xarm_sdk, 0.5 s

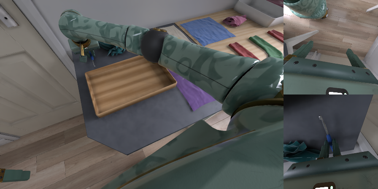R 734 -60 25, 41 -7 -91, 16 99 0, 12. L 335 300 64, -7 0 -100, 17 99 -1, 110. Base. Head -31 59. Camera 193 -35 426, 43 -27 -86, -52 -85 0
right.set_servo_cartesian([734.2, -59.5, 24.7, 180.0, 24.5, 170.8])
right.set_gripper_position(95)
left.set_servo_cartesian([335.1, 300.0, 63.7, -179.2, -4.2, 170.1])
left.set_gripper_position(850)
base.move(0.0, 0.0, 0.0)
head.move(-31.4, 59.4)

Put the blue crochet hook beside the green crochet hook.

right.set_servo_cartesian([722.7, -63.8, 86.4, 180.0, 24.5, 171.4])
right.set_gripper_position(55)
left.set_servo_cartesian([334.8, 299.8, 63.8, -179.3, -4.1, 170.1])
